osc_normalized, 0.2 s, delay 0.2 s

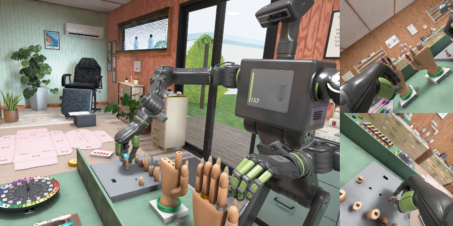R 546 -224 878, 1 0 -100, 100 -4 1, 0, tips 15 37 124, 16 58 125, 7 44 70, -10 40 62, -21 39 56. L 452 176 940, 63 -19 -75, -72 21 -66, 8, tips 15 -36 124, 21 -58 125, 4 -58 125, -12 -58 122, -28 -60 109. Camera 858 461 1218, -57 -80 -21, -82 57 6

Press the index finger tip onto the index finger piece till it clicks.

[-0.010, 0.171, 0.120, -0.003, -0.013, 0.012, 1.00, -0.005, 0.007, 0.000, -0.001, -0.008, -0.005, 0.000, 0.000, -0.006, 0.000, 0.000, 0.000, -0.003, 0.005, -0.013, -0.001, -0.002, 0.001, 0.000, 0.000, 0.000, 0.84, 0.000, 0.000, 0.000, 0.000, 0.000, 0.000, 0.000, 0.000, 0.000, 0.000, 0.000, 0.000, 0.000, 0.000, 0.000]
